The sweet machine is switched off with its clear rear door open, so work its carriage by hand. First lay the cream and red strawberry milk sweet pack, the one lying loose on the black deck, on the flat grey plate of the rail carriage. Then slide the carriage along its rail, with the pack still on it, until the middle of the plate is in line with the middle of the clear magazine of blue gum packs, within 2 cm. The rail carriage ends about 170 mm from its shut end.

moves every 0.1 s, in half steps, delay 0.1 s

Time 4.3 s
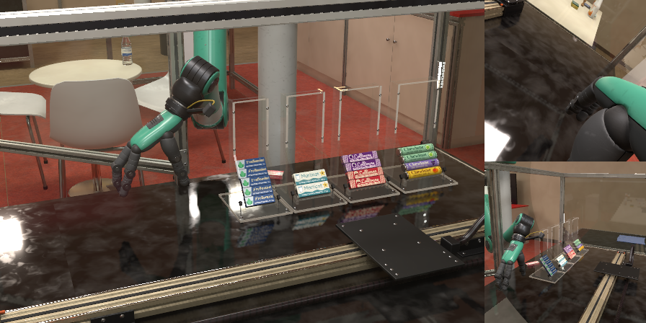C522 R447650599500600500406500465119t521486652i530630654m506630655

hold
Ri499500500m500498500
Ri497500500m500476498
Ri494500500m501446482
Ri493500499m502433454
Rm502452449
Rm502479463
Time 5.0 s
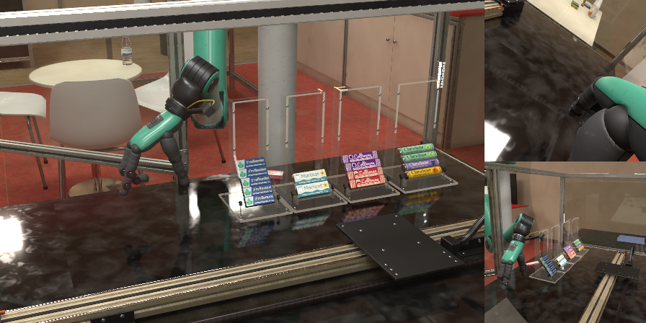C522 R447650599500600500406500465089t521486652i523627654m507565623

hold
Rm501498492
Ri499499500m500500494
R507490504499498499500t500506501i499494500
R518476513497494497500t500511501i500489500
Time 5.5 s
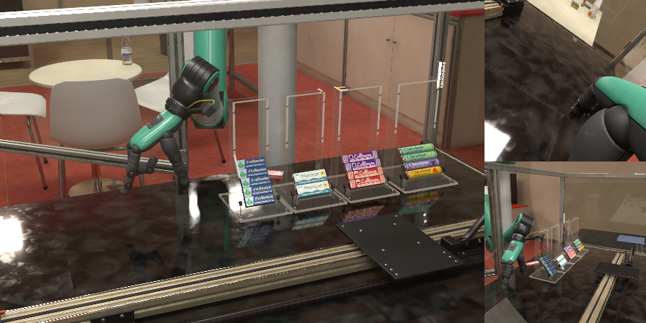C522 R447650599500600500406500465081t521486652i522623655m509554594

R531462523493488496500t500513501i500492499
R537452531492484494500t500513500
R547452544492478494500t500512500i500494499
R560456557492472494500t500512500i500489500
R569472567493470496500t500512500i500488500
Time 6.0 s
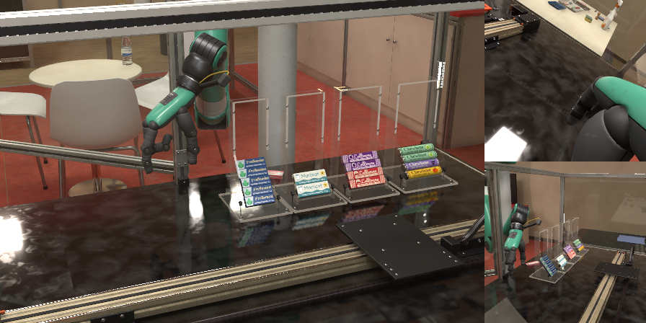C522 R458638608505600493413500451055t522506653i522609655m508554593

R575492570497472500500t500511500i500488500
R576508571501474504500t500510500i500495500
R573518571504474504500t500502500i500495500
R570524574506474506500t500502500i500497500
R569528575507472504500t500503500
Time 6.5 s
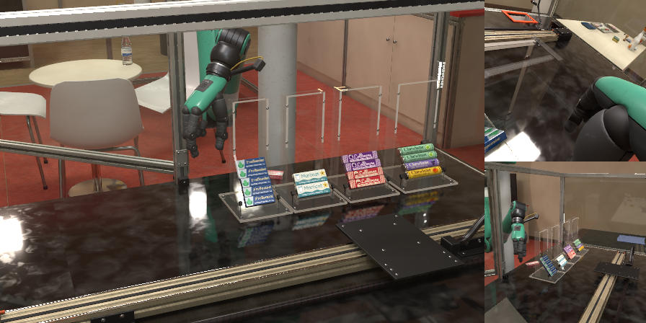C522 R478638628504600492429497430036t522519653i522596655m508554593

R569532572507472504500t500508499i501492499m500500499
R571534571507470504500t500501500i500499500m500500501
R575536564507468504500t500505499i500494499m500500499
R581536553507466504500t500498500i499503500m500500501
R581536544508466506500
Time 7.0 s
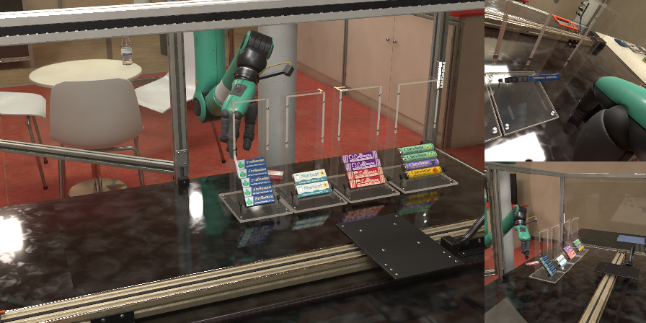C522 R498647647499600497452497412027t522524653i522590654m508554592

R573534538508468506500
R556532530507470504500
R538528519506476503500
R522522512503482503500
R513516505501486501500
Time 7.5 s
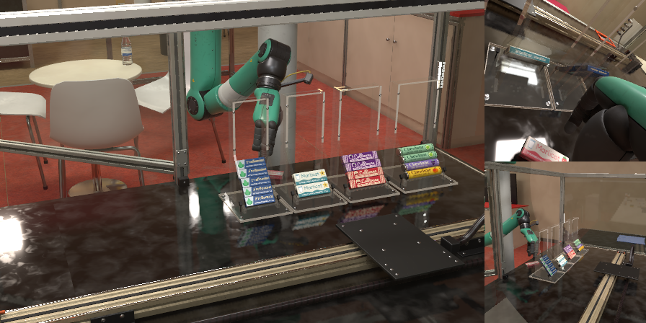C522 R514655656492600501477499403031t522522653i522593654m508554593

R506510503503492500500
hold
R500500500500500500500
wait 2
R500502500
R501506499
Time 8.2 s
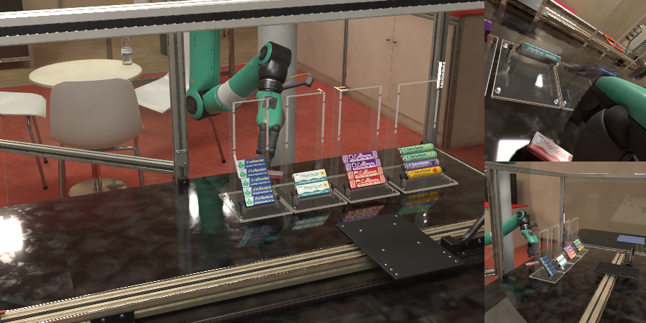C522 R515657656491600502482500402031t522522653i522593654m508554593

R501508499
R500508500
R499508501
R499510499
R499510499
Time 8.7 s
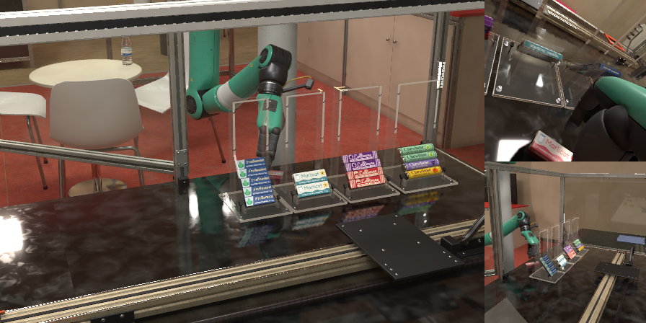C522 R515659656491600502482500402031t522522653i522593654m508554593

R500508500500502500500
R501508501
R500510500
R500510500
R500510500
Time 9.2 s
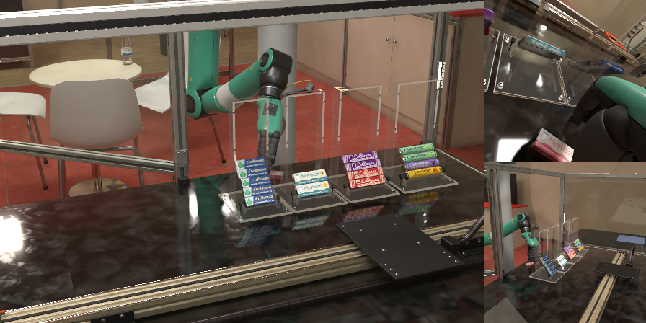C522 R515662656491600502481500402031t522522653i522593654m508554593

R500510500
R500510500
R500510500
R500510500
R500510500
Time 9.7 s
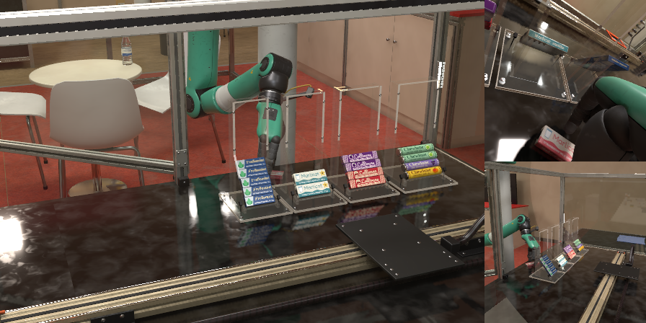C522 R515665656491600502481500402031t522522653i522593654m508554593

R500510500
R500500500i500501501
Rt500500501
hold
hold
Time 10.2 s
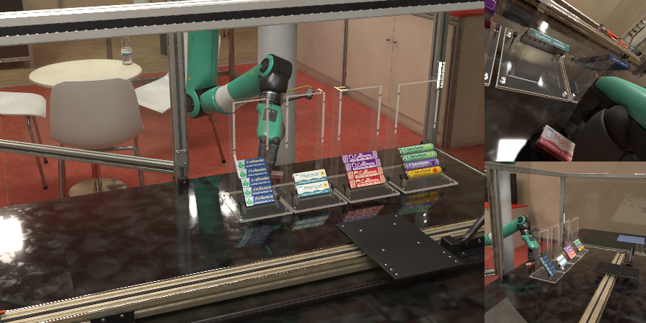C522 R515665656491600501481500402032t521522653i522594655m508554593

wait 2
Rt500506500i500494500
hold
Rt500506500i501493500
Rt500505500i501493500
Rt500505500i501493500
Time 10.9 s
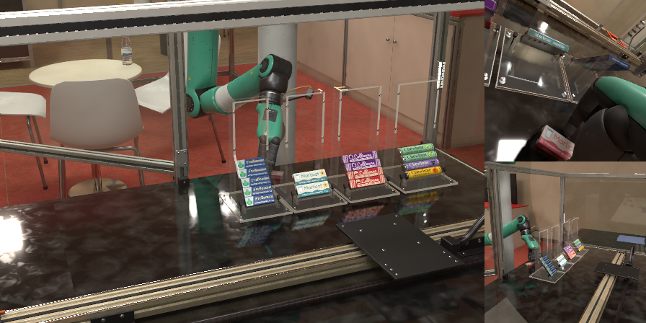C522 R515665656491600501481500402023t521528654i522589655m508554593

Rt500505500i501493500
Rt500505499i501492499
Rt500505499i501492499
Rt500505500i501493500
Rt500502499i500496499m500500499
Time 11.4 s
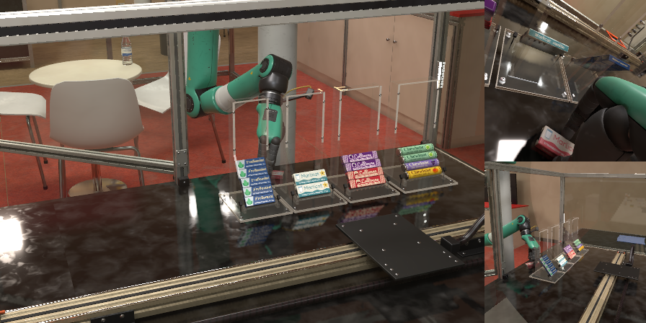C522 R515665656491600501481500402013t522534653i523581655m508554593

Rt500507498i501492498m500500497
Rt501513497i502487496m500499496
Rt501514496i502487496m500500496
Rt501514497i502486496m500500496
Rm500500496
Ri502485496m500500496
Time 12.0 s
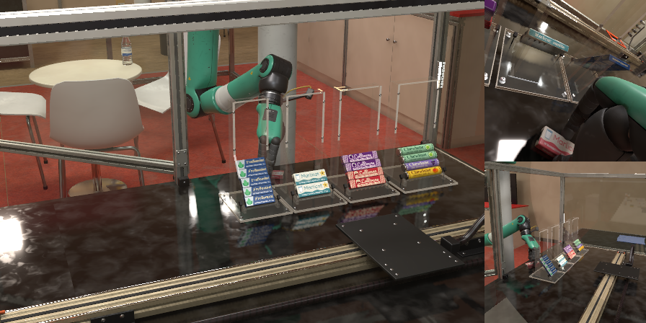C522 R515665656491600501481500402011t521535653i523580655m509554588

Rm500500496
R500496503500500500500
R501486501497500503500t502514496i502486496m500500496
R503470500494500503500
R506458500491500503500
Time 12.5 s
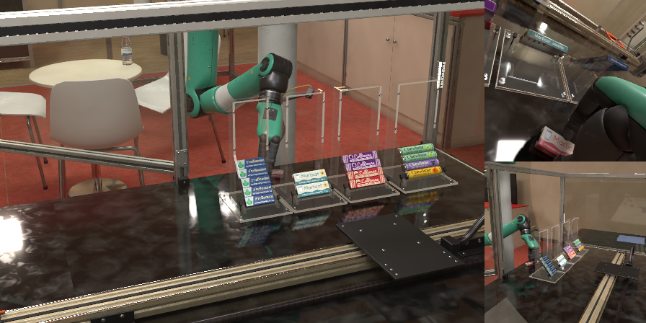C522 R515664656490600500481498402012t521535653i523580655m509554583

R507446502489502505500m500501498
R511432500486502508500
R516422499483502508500
R523412498480504508500
R530404496480504508500
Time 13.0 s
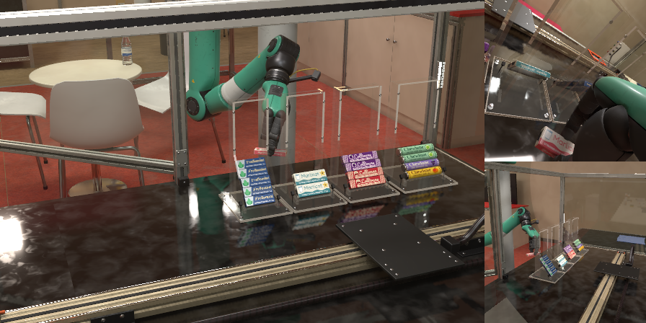C522 R517647655485598487481485403012t521535653i523580655m509555579

R534402495480502508500
R533404497480502508500
R533404497481504507500
R531402495484504507500
R531402492484502507500
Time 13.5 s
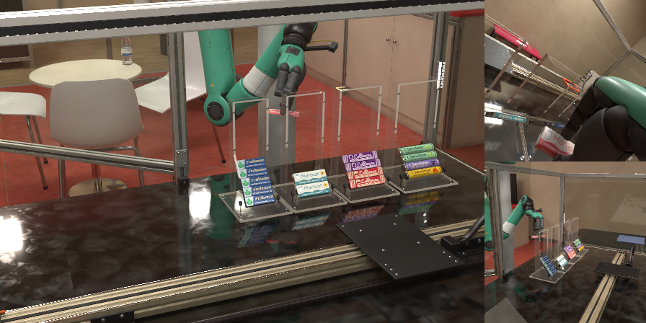C522 R526620654478593469479464409012t521535653i523580655m509555579

R531406484484502504500
R535414467489502503500
R541428447491502503500
R545448429494502503500
R547470416500504503500
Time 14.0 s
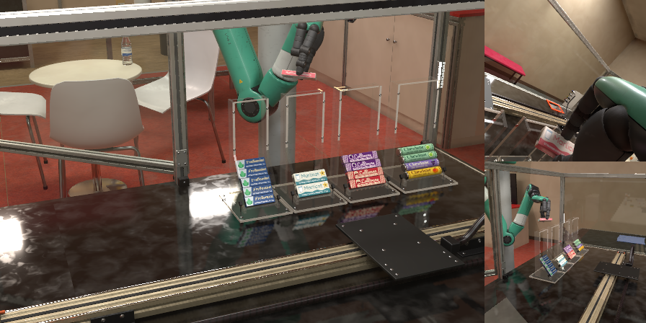C522 R535595646474587459479453414012t521535653i523580655m509555579

R549488409504504502500
R546502406507502502500
R545510405508502500500
R545516405511502500500
R545520405516500499500
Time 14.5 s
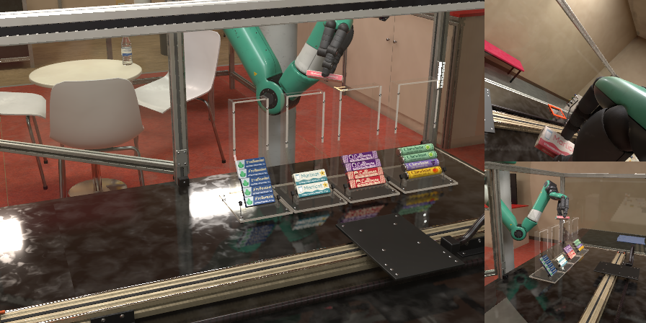C522 R548592621470589465476458413012t521535653i523580655m509555579

R545522405517500498500
R542524405517500495500
R540528406517500495500
R539534405518500496500
R538540406517500495500
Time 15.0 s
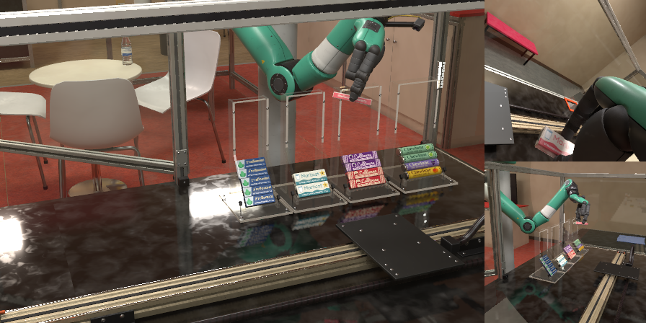C522 R560598596470594482474474407012t521535653i523580655m509555579

R535544409516498493500
R529550412516498493500
R525558416512496492500
R520566420509494489500
R514574425507494487500
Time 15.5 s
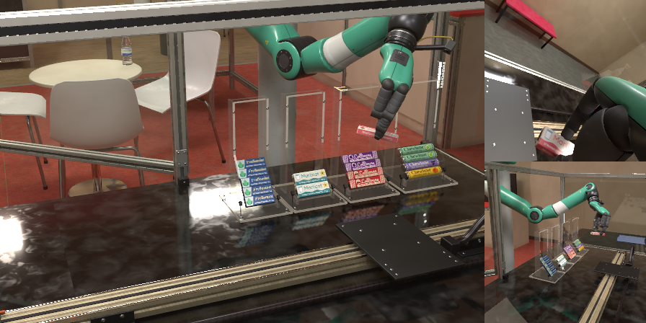C522 R569609573472596497473489404012t521535653i523580655m509555579

R509580431505492487500
R503586439502490487500t503514497
R500588448500492486500
R498588458500492486500
R499580467499492487500
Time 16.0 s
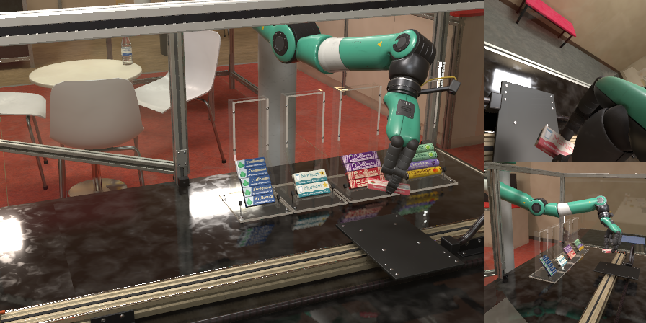C522 R572633553481598503479499402012t522535653i523580655m509555579

R499572479497492489500
R499560484497494489500
R499550490499496490500
R500534494
R499522499499498496500
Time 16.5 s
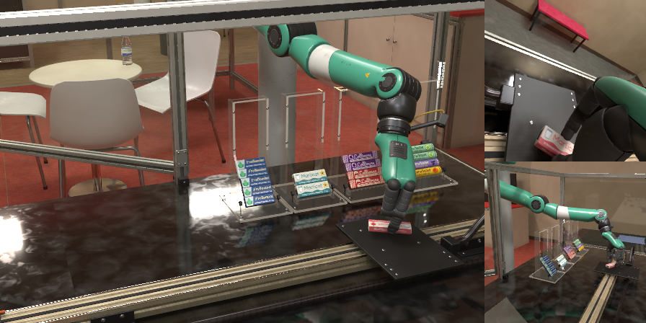C522 R572650547490599502485500401012t522535653i523580655m509555579

R499510499
R500506500
hold
hold
Rt501512497i502489497
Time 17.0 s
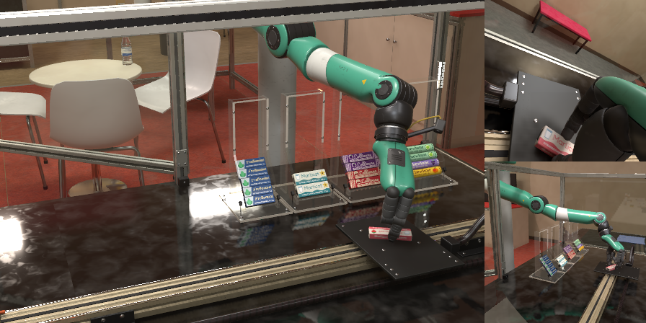C522 R572653547492600501486500401012t522535653i523580655m509555579

R499502501t500504499i500496499
R499500501t500499500i500501500
Rt500499500i500501500
R500498500t500498500i500502500
R500494500t500498500
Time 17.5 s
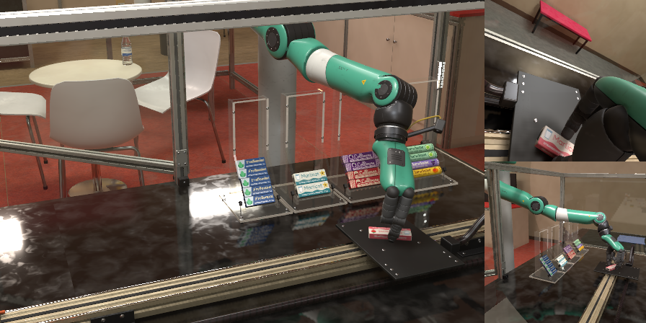C522 R572653547492600501486500401015t522533653i523581655m509555579

R503480500501500501500t500495500i499505500m500500501
R507470504504498502500t500490500i499510500m500499507
R519468520508498500500i499510500m500498509
R529476542516498499500t499494500i499507500m500499509
R540484565523494498500m500500507
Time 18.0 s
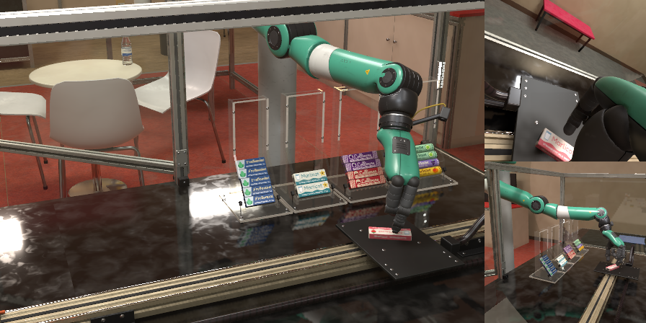C522 R575647550491599506487505401029t522523653i522592655m509554587

R545496582528492498500
R546504586531492498500
R546510583531492498500
R537520570527494499500m500500501
R526528556524496499500
